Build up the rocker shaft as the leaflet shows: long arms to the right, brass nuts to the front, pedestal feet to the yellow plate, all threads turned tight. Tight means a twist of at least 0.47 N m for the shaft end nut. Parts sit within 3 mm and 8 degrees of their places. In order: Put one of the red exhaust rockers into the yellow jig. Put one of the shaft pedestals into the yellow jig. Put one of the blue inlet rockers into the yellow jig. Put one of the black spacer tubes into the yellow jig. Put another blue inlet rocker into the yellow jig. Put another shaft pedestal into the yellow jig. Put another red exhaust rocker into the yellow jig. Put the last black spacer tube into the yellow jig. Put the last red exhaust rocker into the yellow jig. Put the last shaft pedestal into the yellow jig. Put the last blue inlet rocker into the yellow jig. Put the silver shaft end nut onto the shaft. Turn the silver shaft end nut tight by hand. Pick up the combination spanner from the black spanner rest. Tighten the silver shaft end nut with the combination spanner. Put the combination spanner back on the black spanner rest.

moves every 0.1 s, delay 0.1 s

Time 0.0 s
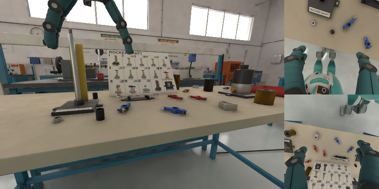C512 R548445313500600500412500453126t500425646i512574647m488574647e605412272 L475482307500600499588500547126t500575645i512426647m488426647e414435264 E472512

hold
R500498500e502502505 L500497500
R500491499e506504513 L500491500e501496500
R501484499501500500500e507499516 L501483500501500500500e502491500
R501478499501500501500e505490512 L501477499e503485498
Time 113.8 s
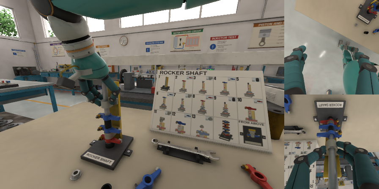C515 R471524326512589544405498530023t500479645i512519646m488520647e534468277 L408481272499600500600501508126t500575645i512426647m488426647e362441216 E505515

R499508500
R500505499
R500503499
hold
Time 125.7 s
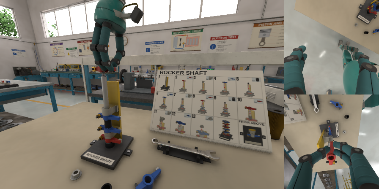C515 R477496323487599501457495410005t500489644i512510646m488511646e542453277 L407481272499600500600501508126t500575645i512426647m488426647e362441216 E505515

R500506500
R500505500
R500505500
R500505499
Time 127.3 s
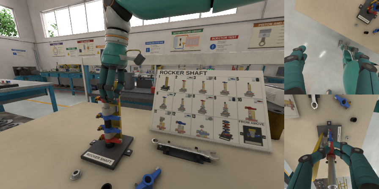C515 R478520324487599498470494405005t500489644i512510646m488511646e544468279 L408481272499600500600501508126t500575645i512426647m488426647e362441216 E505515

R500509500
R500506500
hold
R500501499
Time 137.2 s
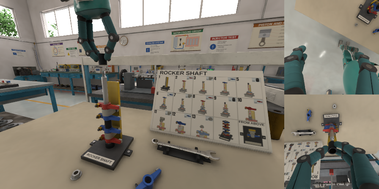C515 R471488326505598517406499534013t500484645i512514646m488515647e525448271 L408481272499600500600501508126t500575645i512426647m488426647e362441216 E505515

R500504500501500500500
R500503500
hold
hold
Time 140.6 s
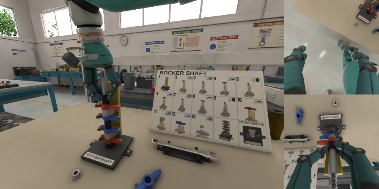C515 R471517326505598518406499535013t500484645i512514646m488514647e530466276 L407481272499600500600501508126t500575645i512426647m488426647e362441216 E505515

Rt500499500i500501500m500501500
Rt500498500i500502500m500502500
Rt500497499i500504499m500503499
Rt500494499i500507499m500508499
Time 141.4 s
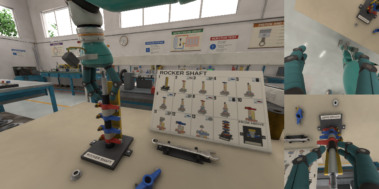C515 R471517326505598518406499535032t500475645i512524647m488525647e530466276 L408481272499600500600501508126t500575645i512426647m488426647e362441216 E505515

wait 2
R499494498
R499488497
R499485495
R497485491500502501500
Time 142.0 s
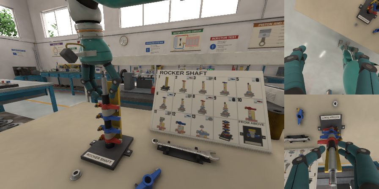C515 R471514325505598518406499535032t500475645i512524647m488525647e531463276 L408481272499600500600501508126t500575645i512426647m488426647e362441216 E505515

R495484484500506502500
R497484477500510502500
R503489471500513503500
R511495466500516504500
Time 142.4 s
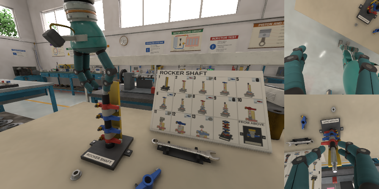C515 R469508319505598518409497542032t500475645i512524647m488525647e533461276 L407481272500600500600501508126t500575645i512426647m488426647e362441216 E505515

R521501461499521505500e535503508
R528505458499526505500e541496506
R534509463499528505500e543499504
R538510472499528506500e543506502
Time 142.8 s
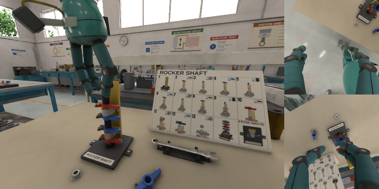C515 R479508300504598517431490571032t500475645i512524647m488525647e552461279 L407481272500600500600500508126t500575645i512426647m488426647e362441216 E505515

R543512482498530506500
R548513490498532506500
R552515497498536506500
R555516503498540507500
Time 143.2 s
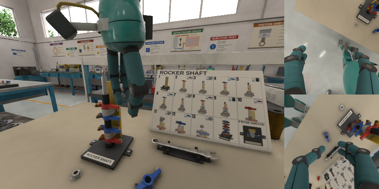C515 R496512293502599515465487593032t500475645i512524647m488525647e568465279 L407481272500600500600500508126t500575645i512426647m488426647e362441216 E505515

R555516508497542507500
R556516511497543506500
R555516512498543506500e547509476
R555516512498544505500e544507474
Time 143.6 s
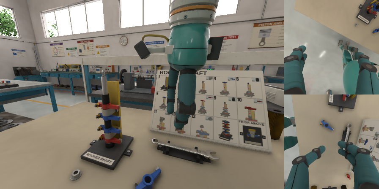C515 R520519295500599511527489596032t500475645i512524647m488525647e591472272 L407481272500600500600500508126t500575645i512426647m488426647e362441216 E505515

R554516511497544505500e540506473
R554516511497544505500
R553515511498544505500
R554515511497544504500
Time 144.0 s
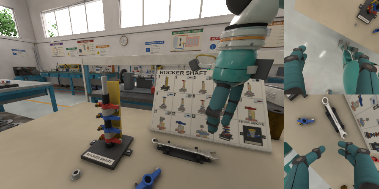C515 R543526300498600508581497559032t500475645i512524647m488525647e609475260 L407481272500600500600500508126t500575645i512426647m488426647e362441216 E505515

R555516512497544504500
R556517512497544503500
R557517511496543503500
R557517511496543503500
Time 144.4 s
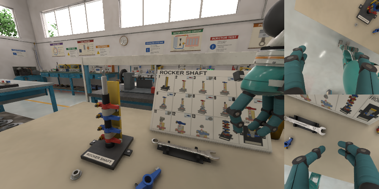C515 R570534306496600504599505487032t500475645i512524647m488525647e622478245 L407481272500600500600500508126t500575645i512426647m488426647e362441216 E505515

R559517512496542502500
R560517512496541501500
R559517512497538501500
R560518512497536501500
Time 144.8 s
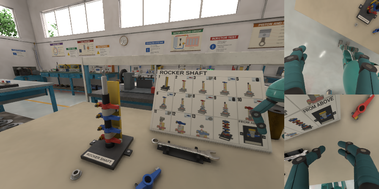C515 R593540310494600501577505436032t500475645i512524647m488525647e625479241 L407481272500600500600500508126t500575645i512426647m488426647e362441216 E505515

R559517512497532500500
R556516511497528500500
R547514510497522500500
R537511508498516499500
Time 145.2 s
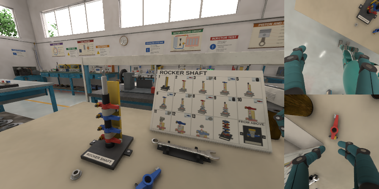C515 R621548315492600499532502405032t500475645i512524647m488525647e622483243 L407481272499600500600501508126t500575645i512426647m488426647e362441216 E505515

R525507506499510499500
R515504504500505499500
R506502502
hold
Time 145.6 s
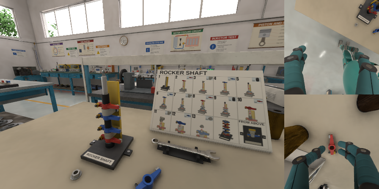C515 R631551318492600498519500402032t500475645i512524647m488525647e620485246 L407481272499600500600501508126t500575645i512426647m488426647e362441216 E505515

hold
hold
R501504501500501500500t500503500i500496500m500496500
R501510501i500498499m500497499
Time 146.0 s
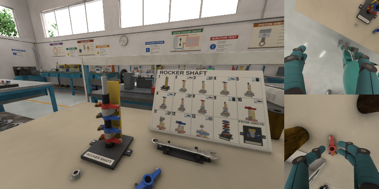C515 R631551318492600499519500402032t500475645i512524647m488525647e620485246 L408481272499600500600501508126t500575645i512426647m488426647e362441216 E505515

R500515501t500508498i500494498m500493498
R501518500t500501500i500499500m500498500
R500517500500501500500t500506498i500495499m500494499
R500514500t500498501i500500501m500501501
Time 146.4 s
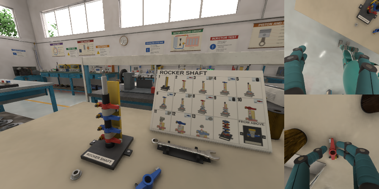C515 R632558318492600499518500402022t500480644i512520646m488519646e618489248 L408481272499600500600501508126t500575645i512426647m488426647e362441216 E505515

R500509500t500504499i500497499m500497499
R500506500t500497502i500502501m500502501
Rt500498501
hold
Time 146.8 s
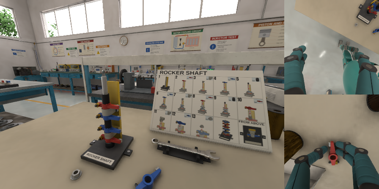C515 R632562318492600499517500402021t500481645i512519646m488519646e617490248 L407481272499600500600501508126t500575645i512426647m488426647e362441216 E505515

hold
Rt500503501i500498501m500496500
Rt500504501i500497501m500495500
Ri500496501m500495500
Rt500506500i500495500m500494500
Rt500506500i500495500m500494500
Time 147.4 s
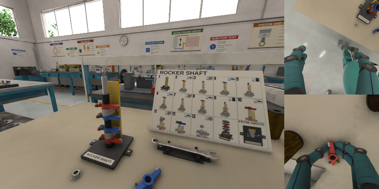C515 R632561318492600499517500402016t500483646i512517647m488516647e617490248 L407481272500600500600501508126t500575645i512426647m488426647e362441216 E505515

Rt500506500i500495500m500499500
Rt500500499i500495500m500500499
Ri500495500
Rt500507497i500496498m500493498
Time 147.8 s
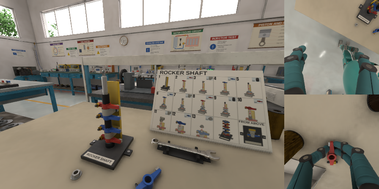C515 R632561318492600499517500402010t500486646i512512647m488514647e617490248 L408481272500600500600501508126t500575645i512426647m488426647e362441216 E505515

Rt500520491i500489495m500485494
Rt500530485i500482491m500478491
Rt500531482i500479489m500476488
R500500500t500529483i500478489
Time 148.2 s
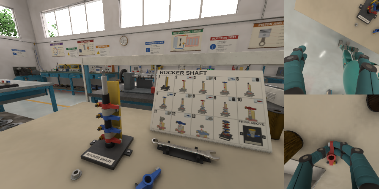C515 R632562318492600499517500402005t500489645i512511646m488512646e617490248 L408481272499600500600501508126t500575645i512426647m488426647e362441216 E505515

R500498500
R500494500t500526485i500480490m500477489
R500490500t500521489i500484493m500482492
R500487500t500520490i500485493
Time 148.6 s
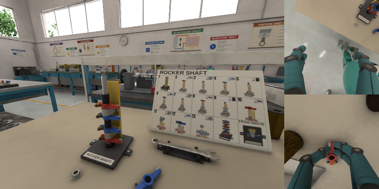C515 R632560318492600499517500402005t500489645i512511646m488513646e618489247 L408481272499600500600501508126t500575645i512426647m488426647e362441216 E505515

R499486500
R500488500t500523488i500482492m500479491
R500493500t500526485i500480490m500477489
R500498500t500529483i500478489m500475487
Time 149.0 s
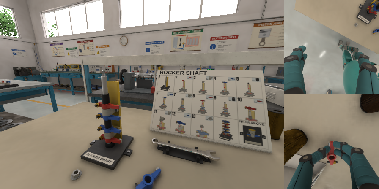C515 R632555318492600499517500402005t500489645i512511646m488513647e619487247 L407481272499600500600501508126t500575645i512426647m488426647e362441216 E505515

hold
Rt500528483
R499499500500499500500
R494496499500496500500e503494498
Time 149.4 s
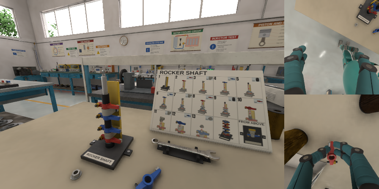C515 R632554318492600499518500402005t500489645i512511646m488512647e619487247 L408481272499600500600501508126t500575645i512426647m488426647e362441216 E505515

R487491497500492500500
R476482496501483501500
R466474494502473502500
R458468492503464502500
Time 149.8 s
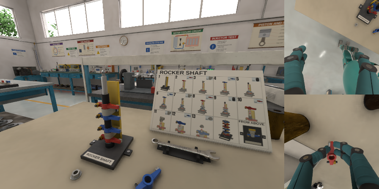C515 R622547316492600499542502409005t500489645i512511646m488512647e622482243 L408481272499600500600501508126t500575645i512426647m488426647e362441216 E505515

R454466492504458501500
R456467492504455501500
R458469493503454502500
R461471494503455502500e499488503
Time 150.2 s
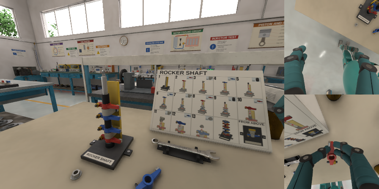C515 R602533313492600499589507455005t500489645i512511646m488512647e625477241 L407481272499600500600501508126t500575645i512426647m488426647e362441216 E505515

R462472494504455502500
R464473494504454501500
R465474494504454501500
R467476494503455501500
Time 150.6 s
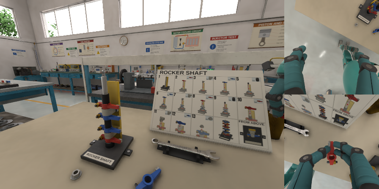C515 R588523310491600500599508514005t500489645i512511646m488512647e624474242 L408481272499600500600501508126t500575645i512426647m488426647e362441216 E505515

R467476494503454501500
R468476494504455501500
R468477494504455501500t500527484m500474486
R468476495504454501500
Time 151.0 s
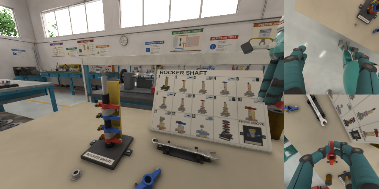C515 R574513307490600500567506574005t500489645i512511646m488512647e621471247 L408481272499600500600501508126t500575645i512426647m488426647e362441216 E505515

R468477495504454501500e488491514
R469477495505454500500e487490514
R469478495505455500500e487484514
R467480496504454500500e485484515
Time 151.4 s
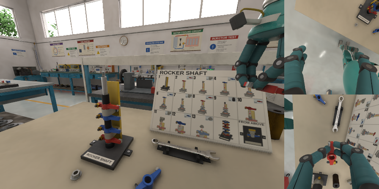C515 R560503305490599501503499600005t500489645i512511646m488512646e616468253 L408481272499600500600501508126t500575645i512426647m488426647e362441216 E505515

R466481498504454500500e482484516
R465481500505455500500e480484516
R464483501505455500500e477489518
R463486502505454500500e475487518
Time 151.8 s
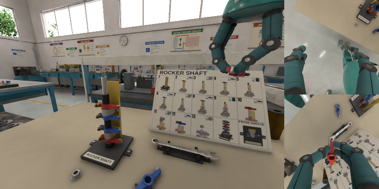C515 R543494305489599501433492573005t500489645i512511646m488512646e606460262 L408481272499600500600501508126t500575645i512426647m488426647e362441216 E505515

R461487504505454500500e473486517
R460490507505455500500e469491518
R459492509505454500500
R458495511506454500500
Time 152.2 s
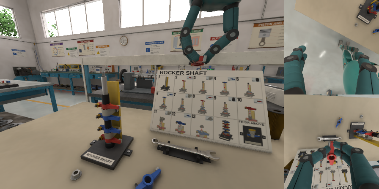C515 R526489307489599500401489513005t500489645i512511646m488512646e592456270 L408481272499600500600501508126t500575645i512426647m488426647e362441216 E505515

R456496512506454500500
R454498514506454500500
R452499516506455500500
R448500518506454500500
